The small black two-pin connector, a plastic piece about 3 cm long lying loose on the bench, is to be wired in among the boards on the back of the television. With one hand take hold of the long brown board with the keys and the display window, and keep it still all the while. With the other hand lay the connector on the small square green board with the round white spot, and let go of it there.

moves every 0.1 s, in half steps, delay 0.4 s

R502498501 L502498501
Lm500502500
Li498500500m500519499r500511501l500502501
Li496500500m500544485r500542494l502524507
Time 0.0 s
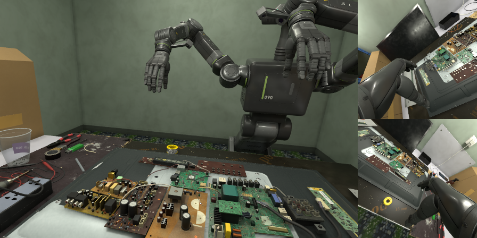C514 R487515434500600500482500402096t515488623i521606624m504606625r487607622l472604602e519447527 L578498379500600500518500598096t515512623i521394624m504394625r487393622l472396602e661466400

Li495500500m501554462r502563467l506554496
Lm502540457r503550448l507560468
Li498500500m502517470l505537455
Lm501504488l501510466
Lm500501494l500500486
Lm500500495r500499495l500499494
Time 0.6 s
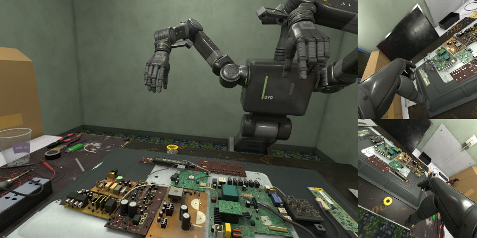C514 R487515434500600500482500402096t515488623i521606624m504606625r487607622l472604602e519447527 L578498379500600500518500598073t515512623i516396624m505452590r489458590l477451596e661466400

Rm500498500
Ri498500500m500481499r500489501l500498501
Ri496500500m500456485r500458494l502476507
Ri495500500m502445462r502437467l506446496
Rm502460457r503451448l507440468
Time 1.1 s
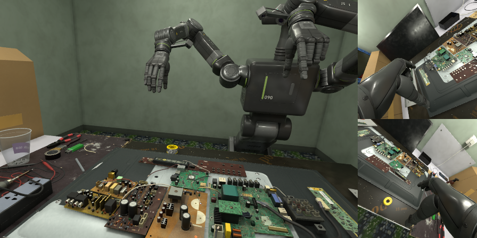C514 R487515434500600500482500402096t515488623i521606624m504606625r487607622l472604602e519447527 L578498379500600500518500598072t515512623i515394624m506457574r490460567l479461560e661466400

Ri498500500m502484470l505463455
Rm501496488l501490466
Rm500499494l500500486
Ri500499500m500500495r500500495l500501494
R498504499501498498500t500506501i500494501 L499504506499500502500t500494502i500505502
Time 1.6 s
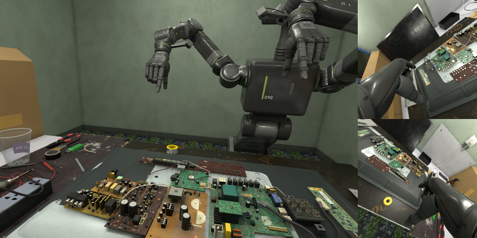C514 R487515434500600500482500402071t515488623i516604624m506545585r490540580l478541585e519447527 L578498379500600500518500598072t515512623i515394624m506457574r490460566l479461560e661466400

R488516496504496497500t500511501i500489501 L494512515497498505500t500489502i500511502
R471538491506494494500t500512501i500486498 L483530532493494512500t500494502i500505502l500500499
R453560486509488491500t500511499i500486492 L470550547490492519500t500479502i500520503m500500498r500500498l500500498
R437572482511484488500t500511493i500486484 L462566557488490523500t500498499i500503499m500500501r499500500l501500500
R427574479511484488500t500513485i500489486 L462572561486490526500i500499499m500500501r500500501e469512503
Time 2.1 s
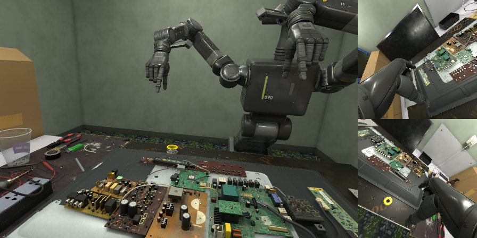C514 R486516434501600500483501401065t515491624i515601625m506544574r490540567l479539560e518447527 L578499380499600499518501598067t515509624i515398625m506457574r490460566l479461560e661466400

R423568483509482491500t500510484i501490491 L468576560484490530500t500505499i500494499m500500501r500500501l500500501e463514505
R420564489507480492500t501509489i502490497 L474580552486488531500t501482500i501517500m500500498r500499498l500500498e460530499
R417562498503478495500t501511495i501495499 L480588541487490532500t500501500i500500499m500499500r500499500l500500501e461556493
R418562508499476497500t501510498i500495500 L484594525490494531500m500500501l500500501e469596481
R422556526492476502500t500503500 L489590503498500529500i499489499m500500501r500500501l500500501e495626472
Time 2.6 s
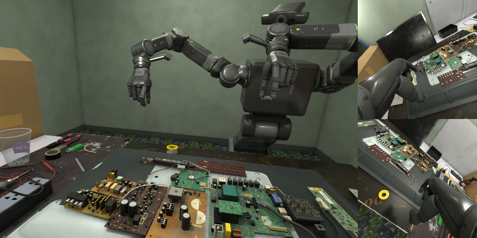C514 R471534430510599510496511401032t516513614i516577609m506544574r490540566l479539560e501461516 L568514393481597487508515599053t515500625i515407626m506457574r490460566l479461559e656471399

R431560547486474504500 L495590475506504523500e526646469
R446548566483472507500t500499500i500499500 L495572445513512514500e552614476
R465542586479472509500t501503500 L493554425519520506500e561564483
R482540592481476510500t500500499i500499500 L485538419522522501500e549528490
R496538587484480509500t500504498i501494498m500500499r500501498l500500498 L477528421521520495500e522512496
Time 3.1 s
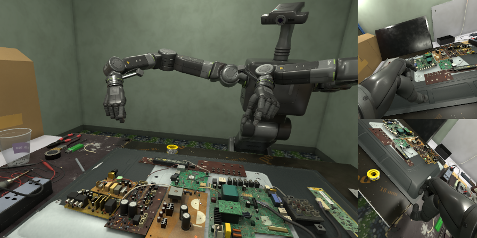C514 R447552434510599510520507402017t516523607i517568608m506544574r490540566l479539560e488489506 L561541397454587480499522598054t515501625i515406625m506456574r490459566l478461560e652498393

R507540563488486505500t500502500i500499500m500500501r500501500l501500500 L473524440515516497500e499510502
R512544536494492503500t500504500i500497499m500500499r500500499l500500499 L474528463510510499500
R514538512497496501500t500500501i499503501m500500501r500500501l500500501 L480526482
R511524501i500502501 L488518493
R507512499 L494508499
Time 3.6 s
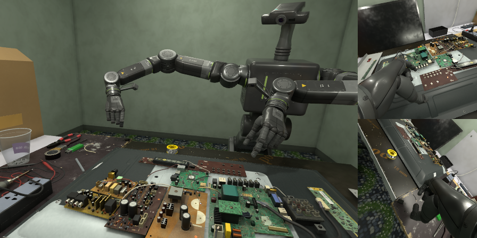C514 R442564454503600495539494408012t517527605i518564607m506543574r490541565l479539559e489488512 L556553379453588503515504599055t515501625i515406625m506456574r490459566l478461560e662508391

hold
hold
R504496502
hold
hold
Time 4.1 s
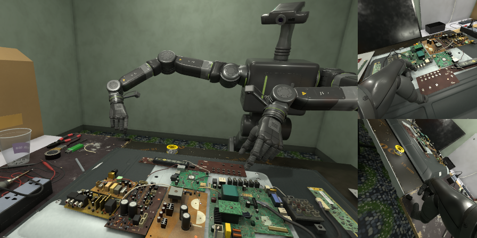C514 R443571455503600493541493409013t517527606i518567608m506543574r490541566l478539560e489489511 L553558377453588506517502599055t515501625i515406625m506456574r490459566l478461560e659511392

L504494502
hold
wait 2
R504500500 L502500501
R510512499500504500500 L495512502
R516526495500508500500 L486524504
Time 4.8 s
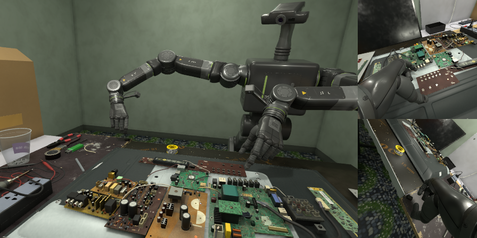C514 R443571455503600494541493409013t517527606i518567608m506543574r490541566l478539560e489489512 L553557377453588506517502599055t515501625i515406625m506456574r490459566l478461560e659511392

R516534495499508502500 L484530505
R514532496499506502500 L484526505
R508526498500504500500 L488522505500500500500
R504518500 L492516502
R504510500 L495510502
R504510500t501502501i500496500 L498506504t499498500i500503500
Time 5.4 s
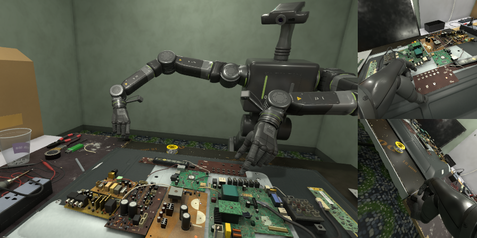C514 R446578454502600493536493407013t517527606i518567608m506543574r490541566l478539560e489490512 L549564377453588506517502599055t515501625i515406625m506456574r490459566l478461560e656515393

R503506499t501504501i500495500 L499506502t499492500i500509500
Ri500495500 Lt499489500i500512500
Ri501495500 Lt500488500
Rt501502501i501495500 Li500506500
Rt501502501i501495500 L501508498t499494500i500505500
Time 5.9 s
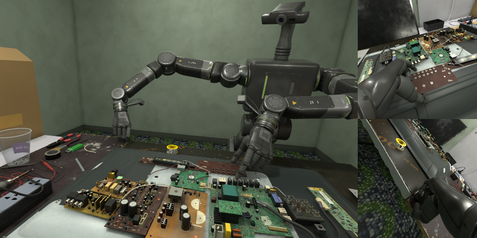C514 R446580454502600494535493407010t516529605i518564608m506543574r490541566l478539560e488491511 L548565378453588506517503598054t515501624i515407625m506456574r490459566l478461560e654517394

Rt500503501i500495500 Lt498495500
Rt500503501i500496500 Lt499497500
Rt501500501i500499500 Lt499492500i500508500m500500498r500500498l501500498
R503504499t501502499i501497498m500500497r500500497l500500498 L503506499m500500497r500500497
Rl501500497 Lt499491500i500509500m500500497r500500497l501500497
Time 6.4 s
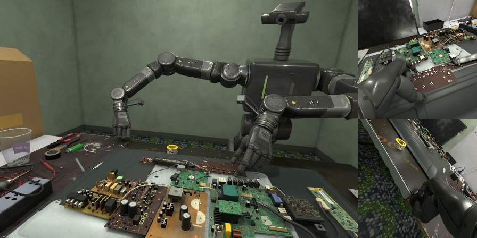C514 R446580454502600493535493407002t517533605i519557608m506543574r490541566l478539560e488491511 L547565378453588506517503598044t517494624i515414625m506456574r490459566l478461560e654517394

Rt501503499i501495498m500500497r500500497 Lm500500497r500500497
Rm500500497r500500497l501501497 Li500508500m500500497r500500497l500500498
Rm500500497r500500497 Li500508500m500500497r500500497l500500498
hold
R505502498i500495498m500500497r500500497l500500498 Lt499492500m500500497r500499498l500499498
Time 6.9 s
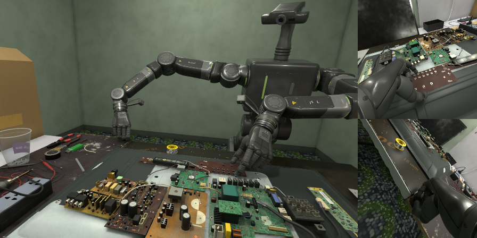C514 R446580454502600493535493407001t518534605i519557607m506543571r490540563l479539557e488491511 L547565378453588506517503598040t517492624i516416625m506456571r490460563l479461557e654517394

R505498498
R506488497t500502499m500500497r500501497l500500498
R513468489502500501500 L503508499m500499499r500499499l500499499
R522444480m500501498l500501499
R535428469502502501500m500501498r499501499l500501499 L504508500
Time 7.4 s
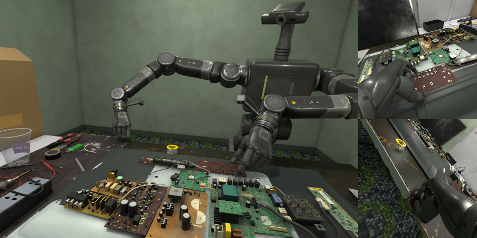C514 R447580454503600493535493407001t518534606i518557608m506544567r491540559l479540554e488491511 L547565378453588506517503598040t517492624i516418625m506456566r490459559l479460554e654517394

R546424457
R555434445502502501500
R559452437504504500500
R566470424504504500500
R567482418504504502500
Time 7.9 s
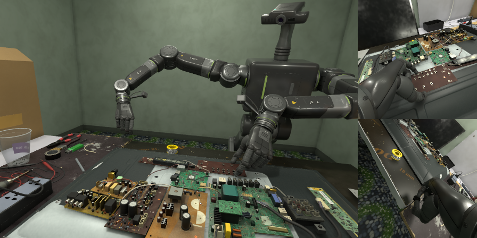C514 R454566447502600495534494406001t518534606i518557608m506545564r490542557l478541552e492480514 L547565378453588506517503598040t517491625i516418625m506455565r490458558l478459553e654517394

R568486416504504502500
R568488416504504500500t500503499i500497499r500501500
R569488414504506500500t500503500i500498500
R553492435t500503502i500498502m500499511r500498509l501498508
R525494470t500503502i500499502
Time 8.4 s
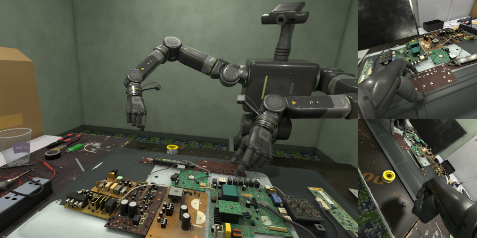C514 R471558428500600499531499405000t518536605i519553606m506545563r490542557l478541552e493471508 L547565378453588506517503598039t517491625i516418625m506455565r490458558l478459553e654517394

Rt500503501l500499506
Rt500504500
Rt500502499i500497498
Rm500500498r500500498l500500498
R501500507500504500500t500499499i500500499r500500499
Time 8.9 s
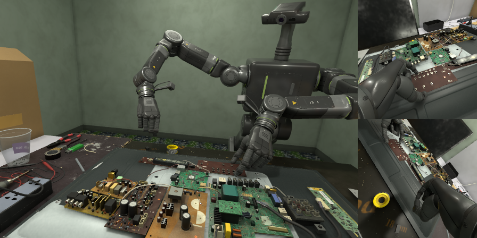C514 R482557415500600502529502404000t518539606i519552608m506543573r490540565l479539559e493468498 L547565378453588506517503598039t517491625i516418625m506455565r490458558l478459553e654517394

R498504517497508501500t500493500i499508500m500500499l501500500
R494506533492516498500t500488501i498514500m500500502r500500502
R489510546488524498500t500489500i498513500
R488514552488530498500i499508500l500500501
R489514551488532498500
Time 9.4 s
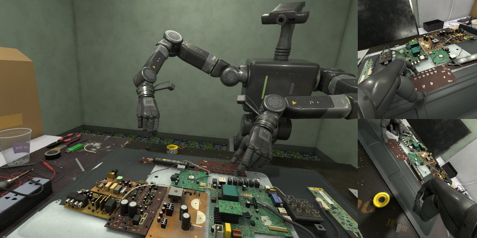C514 R481557416500600500526500403000t517538606i519554608m506543572r490540564l479539558e494467500 L547565378453588506517503598039t517491625i516418625m506455565r490458558l478459553e654517394

R489514546488534498500
R490512540489534499500
R491510534490534497500
R494508528492534498500
R495506522494534499500
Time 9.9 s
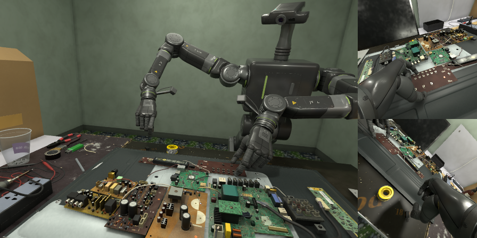C514 R477561428501599488499488401013t517527606i517567608m506543574r490540566l479539560e496469515 L547565378453588506517503598039t517491625i516418625m506455565r490458558l478459553e654517394

R496506516494536499500
R499506511496536498500
R499504506499536497500
R500502504501536498500
R499500502503534499500
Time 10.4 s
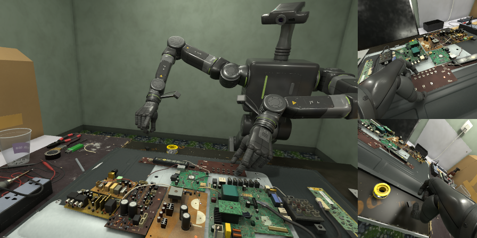C514 R475564435498598480466481408013t517527606i517567608m506543574r490540566l479539560e499470524 L547565378453588506517503598039t517491625i516418625m506455565r490458558l478459553e654517394

R500500500505536498500e496472457
R501500498506534497500
R502500496509534496500
R502500496511534497500
R503504499511532497500
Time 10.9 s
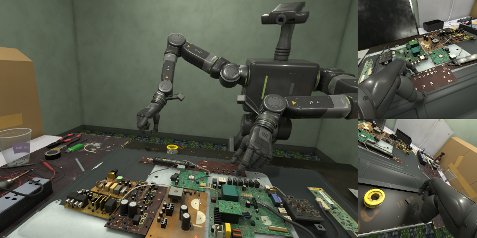C514 R474565437494598483437482424013t517527606i517567608m506543574r490540566l479539560e499465517 L547565378453588506517503598039t517491625i516418625m506455565r490458558l478459553e654517394

R503506499509530496500
R501514498508524498500
R498524495505516498500
R498524495503508499500e484524483
R498518495
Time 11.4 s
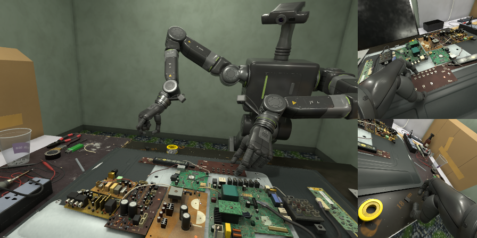C514 R474566437493599492418490443013t517527606i517567608m506543574r490540566l479539560e498461508 L547565378453588506517503598039t517491625i516418625m506455565r490458558l478459553e654517394

R500510496
hold
hold
L504506500
hold
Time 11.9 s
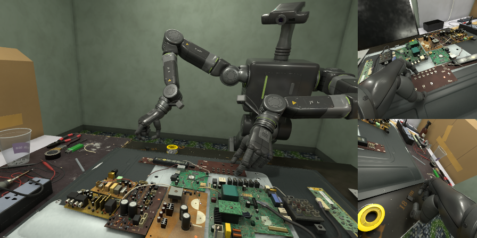C514 R474571435494600497413493452013t517527606i517567608m506543574r490540566l479539560e494467502 L547565378453588506517503598039t517491625i516418625m506455565r490458558l478459553e654517394

L503508499
R502496501
R503494499
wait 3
R501504498500502500500
R498518495
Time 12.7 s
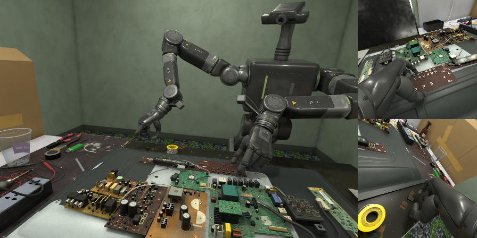C514 R474571435494600496413493452013t517527606i517567608m506543574r490540566l479539560e494467502 L547565378453588506517503598039t517491625i516418625m506455565r490458558l478459553e654517394

R496530491500504500500
R496536491
R498532492
R498526495
R499518497 L504506500
R502514501
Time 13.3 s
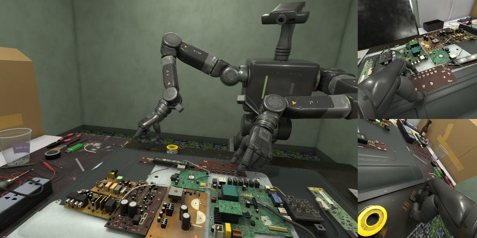C514 R473576434494600497412493454013t517527606i517567608m506543574r490540566l479539560e491474501 L547565378453588506517503598039t517491625i516418625m506455565r490458558l478459553e654517394

R499510502t501503502i501495500 L500508500t498492500i500507500
R499506502
hold
R500506500t500503501i500495500
R500504500i500495500
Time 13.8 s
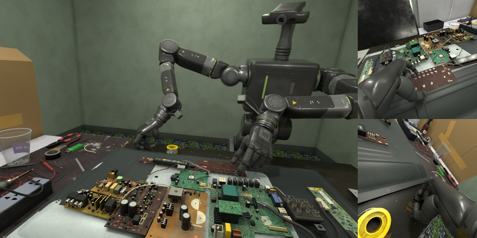C514 R473580433494600496412493454012t517528604i517567607m506543574r490540566l479539560e489478501 L548565378453588506517503598038t517490625i516418625m506455565r490458558l478459553e654517394

Rt500502501i500495500 L503508499r499500499
Rt501503501i501495500
Ri501496500
Rt501500501i500499500
Rt500502499i500498498m500500498r500500498l500500498
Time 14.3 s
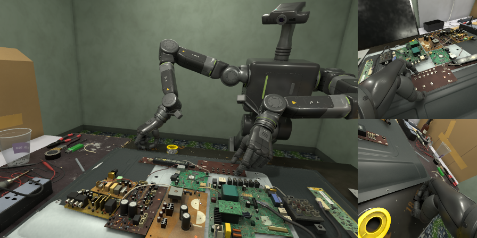C514 R473580433494600497412493454004t517532605i518559607m507543574r490540566l479539560e490478501 L547565378453588505517503599038t517490625i515419626m506455565r490458558l478459553e654517394

Ri500497498m500500497r500500497l501500497
Rt501503499i501496498m500500497r500500497
R502504501m500500497r500500497l501501497
Rm500500497r500500497
Lt499494499i500505499
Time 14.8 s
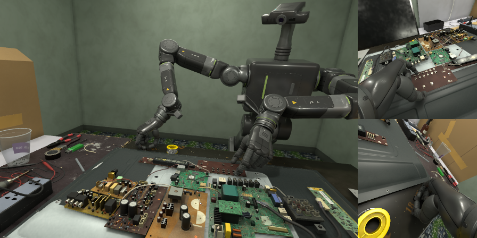C514 R473580433494600496412493454001t517534605i519557607m507543573r490540565l479539559e490478501 L547565378453588505517503599038t517490625i516419626m506455565r490458558l478459553e654517394

R502502501m500500497r500500497l500500498 Lr500500501
R502496501 Li500505500m500501501l501500501
R505484496m500500497r500501497l500500498 Lt498496500i500503500m500501502
R514462487502494501500 Lt498496500r500500502l501501502
R525440475503488499500i500495498m500501497l500501499 Lt498497500i499502500m500500503r500501502
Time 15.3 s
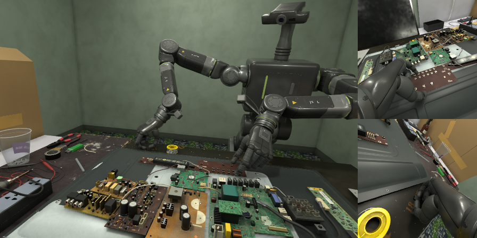C514 R473580433494600496412493454001t518534605i519557608m507544568r490540560l479540555e490478501 L547565378453588506517503599038t517490624i516419625m506455565r490458558l478459553e654517394

R534426462503482499500 Li499501500m500500503r500501503l500501502
R541424454503478499500r500501499l500501499e524444486 Lt498497500m500500503l500501502
R540438451504474497500e522452480 Li500501500m500500502r500500502
R540458451504470497500e515468476 Lm500500502r500500502l501500502
R536474451504466497500e509480475
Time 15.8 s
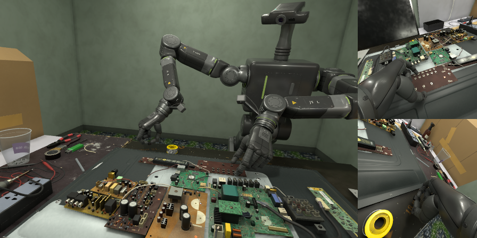C514 R477569428494600497416494447001t518534606i518557608m507544564r490541558l478541552e493469501 L547565378453588506517503598038t517491624i515419625m506456569r490459561l479460555e654517394

R533486452504464497500e506486472 Lt499496500i500503500
R533490452504462497500e507486465 Lt499495500m500500499r500500499l500500499
R536490451504462497500e510482460
R535488453504464497500e515478456 Lm500500498
R534490450504462497500e523474444 Lt498496500i499502500m500500499r500500499
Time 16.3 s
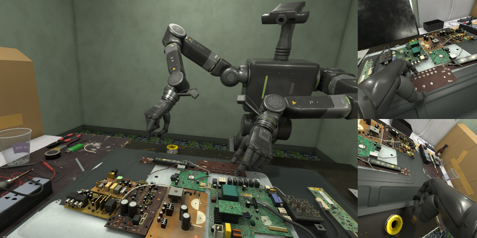C514 R486559416496600500431497427001t518534606i518557608m507545564r490542557l478541552e496461496 L547565378453588506517503598038t517491624i516419625m506456571r490459564l479461558e654517394

R536492447503464499500e529472434
R539496441504464497500t499502499r499501499e529478429
R537500440504466497500e528486427 Lt499497500m500500501
R534502441502468496500e533490427 Lr500500501
R531502446501472498500e510510453 Li500501500
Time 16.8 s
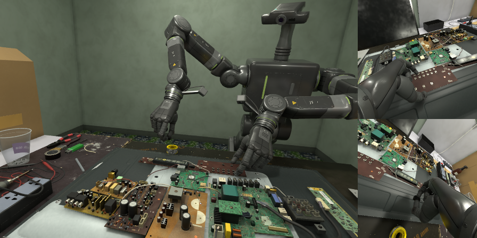C514 R496557401497600504464502407001t518534606i518557608m507545564r490542557l478541552e503454479 L547565378453588506517503598038t517491624i515419625m506456570r490459562l479461557e654517394

R529502450500474500500e469544490
R529502454501474498500e450564505 Lt498497500
R533502447504470497500 Lt498496500
R538504439504468497500 Li499502501
R541512436503470499500 Lt499495500i500503501m500500499r500500499
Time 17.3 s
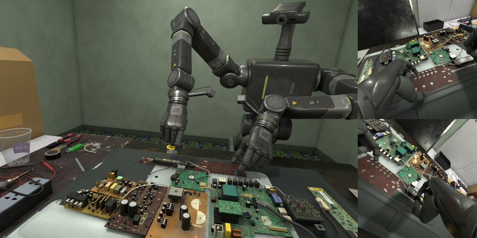C514 R505558387498600506490506401001t517534606i518557608m507545564r489542556l478541552e508452465 L548565378453588506517503598038t517491624i516419625m506456571r490459563l479461557e654517394

R539520439503476499500 Li500504500l500499499
R533528452500486500500 Lm500500498
R524530468498492499500 Li499502500r500500499
R515522485 Lt498496500
R505514496 L504506502i499501500m500500501
